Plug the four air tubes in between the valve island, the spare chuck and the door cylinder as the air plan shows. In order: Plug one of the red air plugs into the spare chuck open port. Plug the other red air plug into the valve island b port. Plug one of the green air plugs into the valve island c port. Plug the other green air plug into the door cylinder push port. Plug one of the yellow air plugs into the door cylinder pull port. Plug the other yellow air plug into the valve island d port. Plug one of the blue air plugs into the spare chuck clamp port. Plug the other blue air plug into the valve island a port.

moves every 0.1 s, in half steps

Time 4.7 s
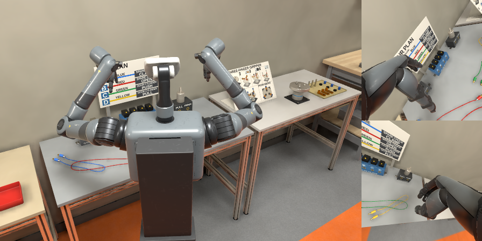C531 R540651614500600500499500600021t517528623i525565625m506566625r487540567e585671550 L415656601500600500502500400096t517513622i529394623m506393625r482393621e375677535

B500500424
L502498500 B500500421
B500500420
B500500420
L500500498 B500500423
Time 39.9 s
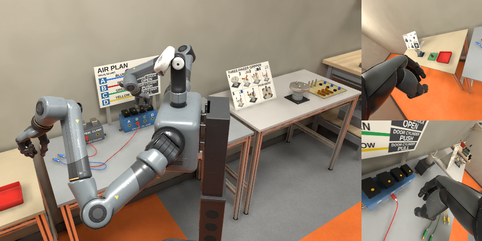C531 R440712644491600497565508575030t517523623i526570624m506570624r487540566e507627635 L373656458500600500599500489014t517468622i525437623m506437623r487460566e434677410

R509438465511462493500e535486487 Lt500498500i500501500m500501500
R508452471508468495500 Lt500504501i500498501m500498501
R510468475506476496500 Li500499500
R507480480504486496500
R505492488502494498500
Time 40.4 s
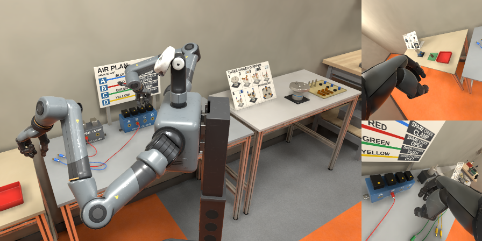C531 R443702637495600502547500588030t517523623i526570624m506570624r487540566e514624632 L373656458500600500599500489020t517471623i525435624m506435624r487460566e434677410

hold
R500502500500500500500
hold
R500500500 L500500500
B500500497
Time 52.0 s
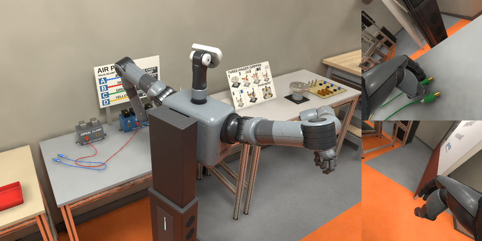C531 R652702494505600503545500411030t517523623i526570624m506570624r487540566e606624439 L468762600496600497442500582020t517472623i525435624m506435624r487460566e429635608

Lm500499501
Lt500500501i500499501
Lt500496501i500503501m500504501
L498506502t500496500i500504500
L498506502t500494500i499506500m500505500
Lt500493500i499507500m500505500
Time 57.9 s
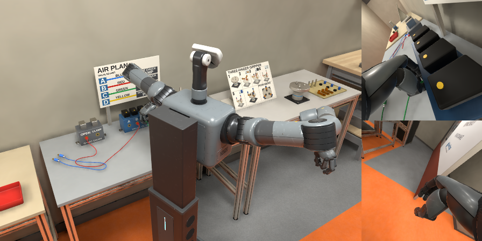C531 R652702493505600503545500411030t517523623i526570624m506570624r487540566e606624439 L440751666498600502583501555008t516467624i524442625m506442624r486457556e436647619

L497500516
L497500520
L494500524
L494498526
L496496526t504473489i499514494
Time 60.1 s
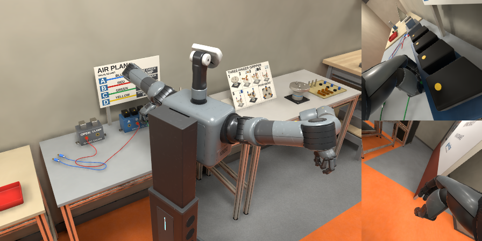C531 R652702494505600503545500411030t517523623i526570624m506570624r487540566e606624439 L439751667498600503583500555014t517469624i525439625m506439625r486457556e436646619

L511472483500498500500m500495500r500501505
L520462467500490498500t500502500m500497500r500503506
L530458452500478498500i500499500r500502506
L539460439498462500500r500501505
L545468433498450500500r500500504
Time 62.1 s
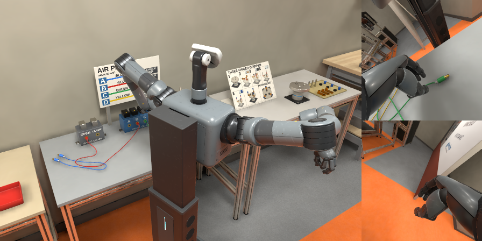C531 R652702494505600503545500411030t517523623i526570624m506570624r487540566e606624439 L469751615495600497442500581022t517472624i525434625m506434625r487460566e430629606

L498506498
hold
hold
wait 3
L502500502
hold
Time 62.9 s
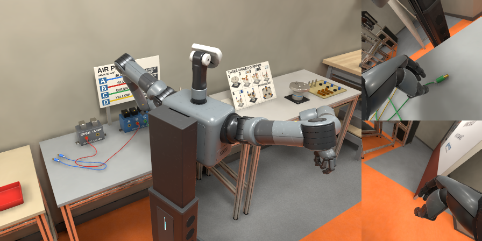C531 R652702494505600503545500411030t517523623i526570624m506570624r487540566e606624439 L469752615496600497441500581022t517472624i525434625m506434625r487460566e430630607

hold
hold
L492504493
L485508487
L475516480
L472522478
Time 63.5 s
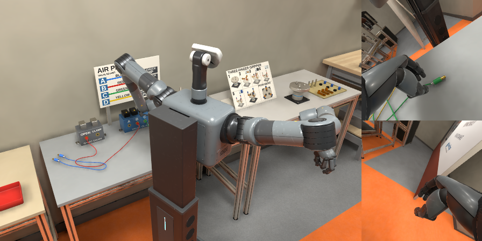C531 R652702494505600503545500411030t517523623i526570624m506570624r487540566e606624439 L467753613496600497441500581022t517472624i525434625m506434625r487460566e430630606

L475528480
L483532487
L489530491
L494524496
L498518498
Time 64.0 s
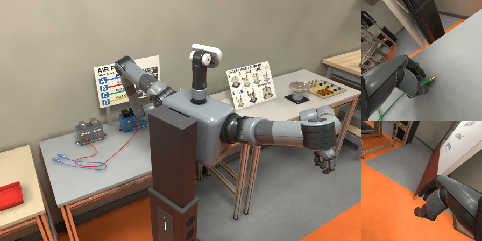C531 R652702494505600503545500411030t517523623i526570624m506570624r487540566e606624439 L462761609496600497442500581022t517472624i525434625m506434625r487460566e429634608

L498512498
L500506498
L500504500
hold
Li500500499
Lt500495499i500504499m500503500
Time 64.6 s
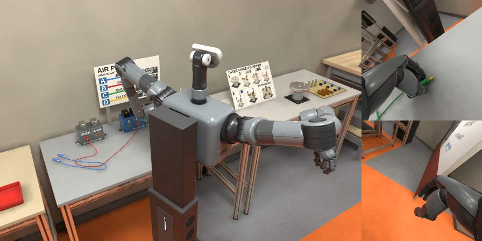C531 R652702494505600503545500411030t517523623i526570624m506570624r487540566e606624439 L462762609496600497442500581022t516473624i525435624m506434625r487460566e429635609

L500504500t500493500i499506500m500505500
Li500504500
Li500504500m500505500
Lt501493499i500505500m500505500
Lt501492499m500505500
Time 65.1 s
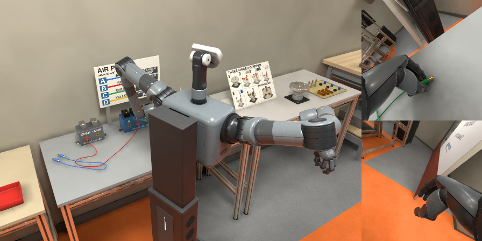C531 R652702494505600503545500411030t517523623i526570624m506570624r487540566e606624439 L462762609495600498441499581012t516469625i525441625m506441625r487460566e429635609

Lt501495499i500500499m500501500
Lt501486496i500504498m500504498r500500499
R500498500 Lt503477491i499508496m500508495r500500497
Lt503471488i499513495m500512493
L502502500m500512494r500500497
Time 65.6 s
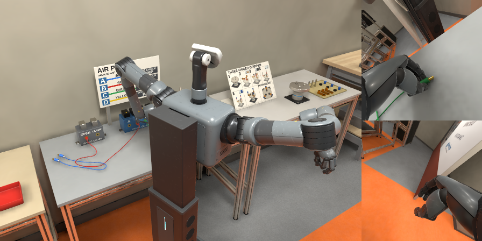C531 R652702494505600503545500411030t517523623i526570624m506570624r487540566e606624439 L462762609496600497441499581008t516466623i525441624m506442624r487460564e429635609

L504490500r500500497
L510476507500502500500r500500497
R500500500 L521462520502512500500t503481494i499510497m500509496r500500497
L534456531506522502500t503482494i499509497r500500497
L549456544508532505500t503480493i499510497
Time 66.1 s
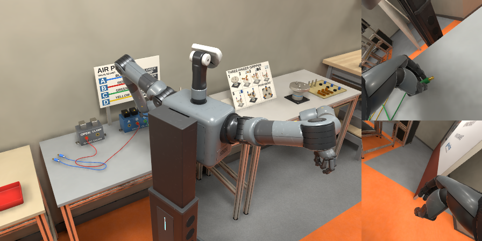C531 R652702494505600503545500411030t517523623i526570624m506570624r487540566e606624439 L467754614494600501451497587008t516466624i525441624m506442624r487460559e430631607

L562460559510540505500t503481494i499509497r500499498
L569466567510544503500t503479492i499511496m500510495
L571472571510546503500t504476491i499512495m500511495r500499499
L571478573512546503500t504474490i499513495m500512494r500499499
L571482573512544501500r500499499e531550544
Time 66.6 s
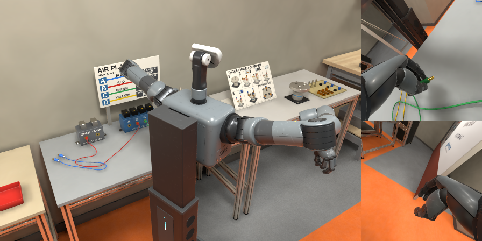C531 R652702494505600503545500411030t517523623i526570624m506570624r487540566e606624439 L485747634495599513491486599008t516466624i525442624m506442624r487458557e433640615

L569484573512544499500r500499499e541542545
L569486575514546499500t503477491i499512496m500511495r500499499
L567492575514546499500t504476490i499512495
L567494577512544497500t504474490i499513495m500512494
L564496579512544495500
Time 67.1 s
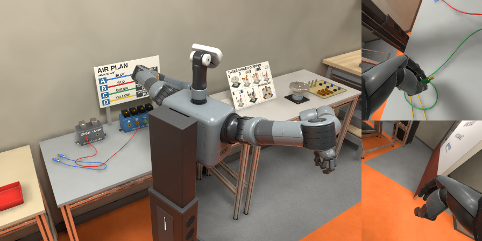C531 R652702494505600503545500411030t517523623i526570624m506570624r487540566e606624439 L504744655505597524531476592008t516466624i525441624m506442624r486457556e446652627

L562498581512546495500
L558502580513548493500
L556504580513546493500
L550508580513544491500
L542510577511544491500
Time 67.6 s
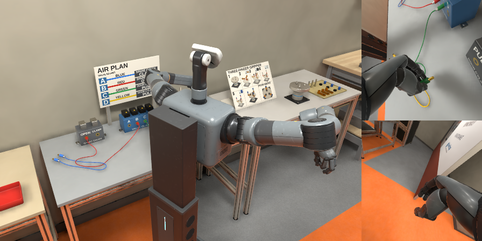C531 R652702494505600503545500411030t517523623i526570624m506570624r487540566e606624439 L519745677522594527564465569008t516466624i525441624m506442624r486457556e462660633

L529514566511538493500
L518516553509532493500
L505516538506522494500
L498514528504512496500
L497510514t504478492i499512496m500511495
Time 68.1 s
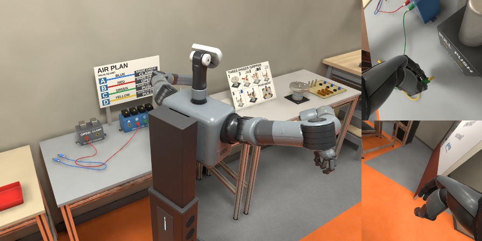C531 R652702494505600503545500411030t517523623i526570624m506570624r487540566e606624439 L523749689532592525575460552008t516466624i525441624m506442624r486457556e469663635

Lt503482494i499510497m500509496
Li499510496
hold
hold
L493502512
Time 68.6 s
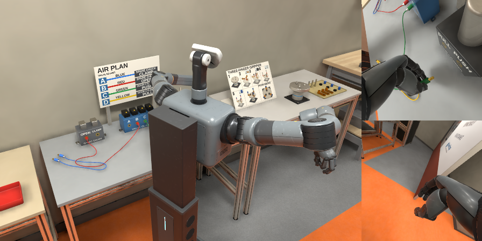C531 R652702494505600503545500411030t517523623i526570624m506570624r487540566e606624439 L523749689532591525575459552008t516466624i525441624m506442624r486457556e469664635

L486504525
L479510539
L473514546500498500500
L470514548
L473512546500498498500
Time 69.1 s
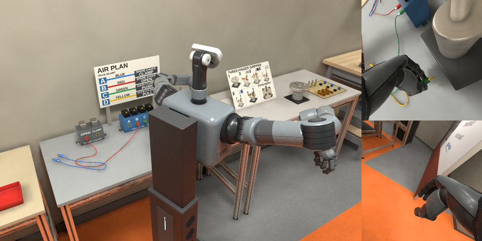C531 R652702494505600503545500411030t517523623i526570624m506570624r487540566e606624439 L516752700532592525575460553008t516466624i525441624m506442624r486457556e473667635

L479508539t503479492i499511496m500510495
L484504529t503480493i499510496m500509496
L489502519t504478492i499511496m500510495
L491500513t503482494i499510497m500509496
L493500512
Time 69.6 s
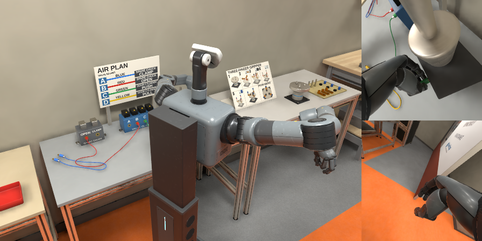C531 R652702494505600503545500411030t517523623i526570624m506570624r487540566e606624439 L513753706533591524574459553008t516466624i525441625m506442624r486457556e478669635

L491498513
L491500515t503480493i499510496
L489500517t504478492i499512495m500511495
L493502512t504476491i499513495m500512494
Lt505475490i499514495
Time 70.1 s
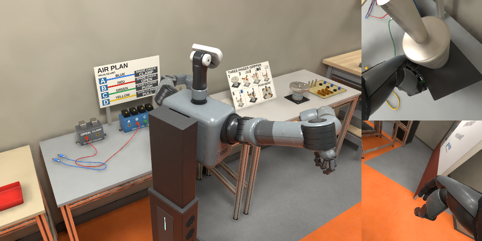C531 R652702493505600503545500411030t517523623i526570624m506570624r487540566e606624439 L512753708533591524574459553008t516466624i525441624m506442624r486457556e481670635

hold
hold
L493500512
L491500515
L489500519
L486500521
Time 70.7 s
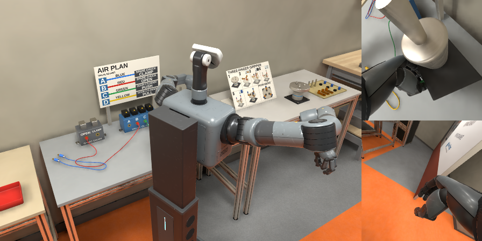C531 R652702493505600503545501411030t517523623i526570624m506570624r487540566e606624439 L512752709533591524574459553008t516465624i525441625m506442625r486457556e483671635

L489500519
L489498517
Lt504474489i499513495
L489500515
L493502508
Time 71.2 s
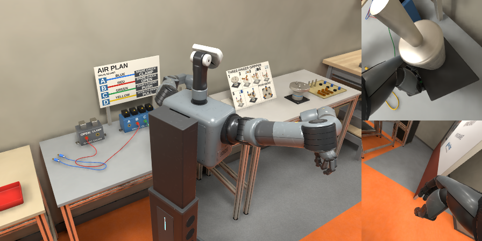C531 R652702493505600503545501411030t517523623i526570624m506570624r487540566e606624439 L512752709533591524574460554008t515465623i525441625m506441625r486457556e484671635

L498502500
L500502496
L500502494
L500502494
L502502494
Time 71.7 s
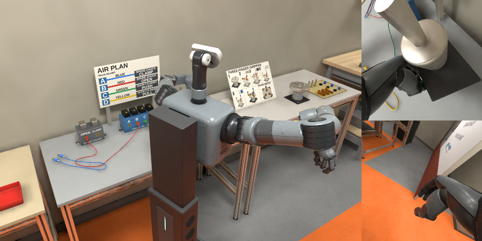C531 R652702494505600503545500411030t517523623i526570624m506570624r487540566e606624439 L512752709533591525574459554007t516465623i525441625m506442624r486457556e480670635

R500500496 L504500494
hold
R498500498 Lt503480493i499509497m500509496
L502500496t501493498i500503499m500503499
L502500498t500501500i500499500m500499500
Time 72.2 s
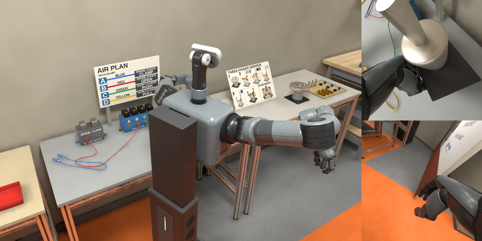C531 R651702494505600503545500411030t517523623i526570624m506570624r487540566e606624439 L512752709532591525574459553008t516466624i525441625m506441625r486457556e480670635

L502500500t500501500i500499500m500499500
L500500502t500501500i500498500m500498500
Lt500502500i500498500m500498500
L500498500t500506500i501495500m500494500r500501502
R500500502 L499488490t500505500m500494500r500501505
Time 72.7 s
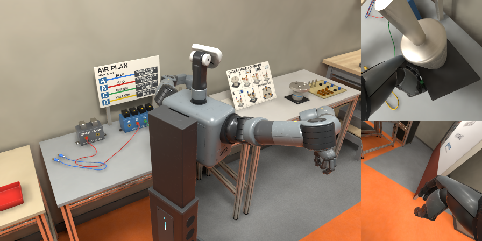C531 R652702493505600503545500411030t517523623i526570624m506570624r487540566e606624439 L512752709533591525574459553016t516469624i525437625m506437625r486458556e481670635

L498476478500498502500t501503500m500496500r500502508
L499466460498492502500i500499500m500499500
L502462442496482502500m500501500r500501505
R500500500 L503464426494468504500r500500503
L504470416492456505500
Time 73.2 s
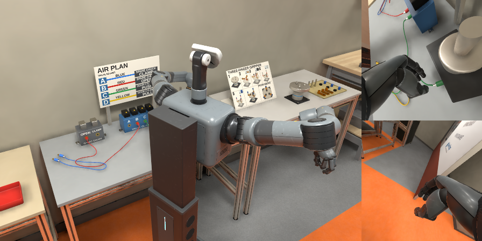C531 R651702494505600503545500411030t517523623i526570624m506570624r487540566e606624439 L512744697527592528567461563022t517472624i525434625m506434625r487460565e467662635

L504478412489448507500
L504482414487444507500r500500501
L504486416486442505500e474482494
L502492416486442505500e471482490
L502494418486442505500e471490490
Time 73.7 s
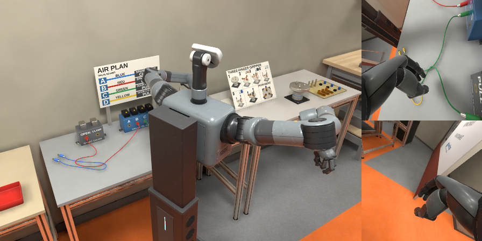C531 R652702494505600503545500411030t517523623i526570624m506570624r487540566e606624439 L512740674507595529529470591022t517472624i525434625m506434625r487460567e458657632

L502496420486442503500
L502500424486442501500
L500502424484442499500
L497504426484442497500
L497506428486442497500
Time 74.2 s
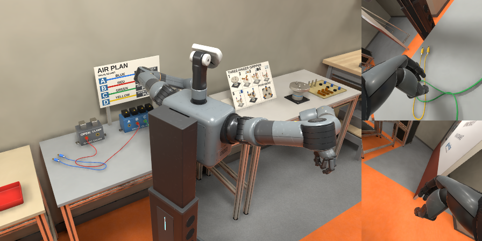C531 R652702494505600503545500411030t517523623i526570624m506570624r487540566e606624439 L512740653493598518478481596022t517472624i525434625m506434625r487460567e448654628

L495510429486442497500
L495512429486442495500
L493514431488440493500
L493518433488440493500
L491522437491444491500
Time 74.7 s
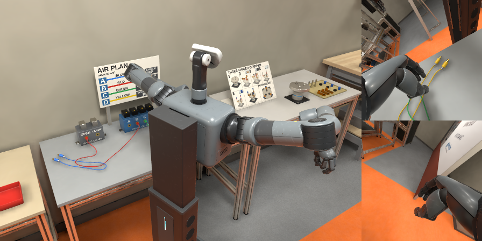C531 R652702494505600503545500411030t517523623i526570624m506570624r487540566e606624439 L510743634490599503431491572022t517472624i525434625m506434625r487460567e437646619

L490524441491448491500
L491526453493454491500
L491528465494462494500
L492526477498474496500
L493524483500486498500
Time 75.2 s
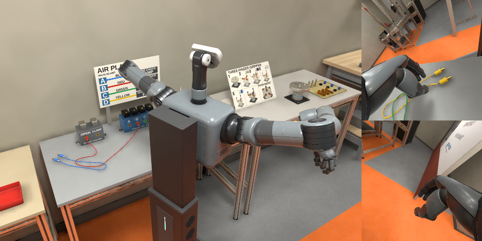C531 R652702494505600503545500411030t517523623i526570624m506570624r487540566e606624439 L509750621497600496409499542022t517472624i525434625m506434625r487460567e432641614

L497514492
hold
hold
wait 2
L495504492
L489510483
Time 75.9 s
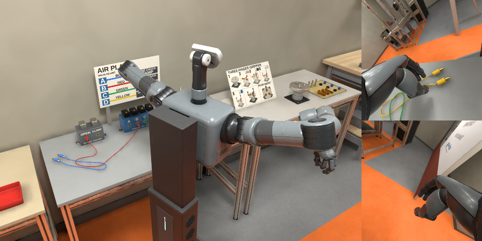C531 R652702494505600503545500411030t517523623i526570624m506570624r487540566e606624439 L508752620497600496408499540022t517472624i525434625m506434625r487460567e432641614

L484518475
L480524468498500500500
L482530473
L489532481
L493530489
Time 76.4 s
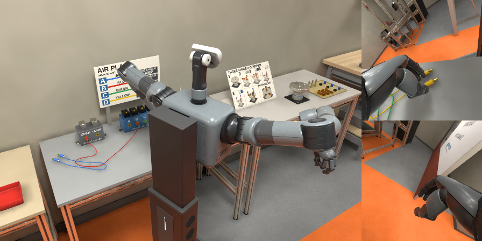C531 R652702494505600503545500411030t517523623i526570624m506570624r487540566e606624439 L504758613498600495408500540022t517472624i525434625m506434625r487460567e431643613

L496526494
L498520498
L500514498
L500506500
hold
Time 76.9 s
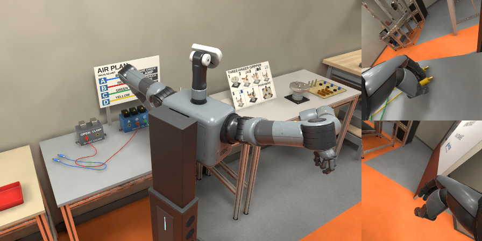C531 R652702494505600503545500411030t517523623i526570624m506570624r487540566e606624439 L504763612498600495408500540022t517472624i525434625m506435625r487460567e431647614

hold
Lt500499500
Lt500496500i500504500m500503500
Lt500494500i499506500m500505500
Li499506500m500505500
Lt500493500i499507500m500505500
